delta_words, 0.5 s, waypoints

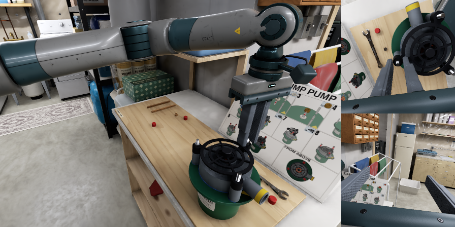R 236 -45 37, 74 7 66, 66 3 -75, 128. L 192 286 362, -1 100 0, -93 -1 -37, 23. Base. Camera 491, -1 50 87, 100 1 0

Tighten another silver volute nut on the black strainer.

R right 0 L down 1 ccw 4 close 23 B500500500
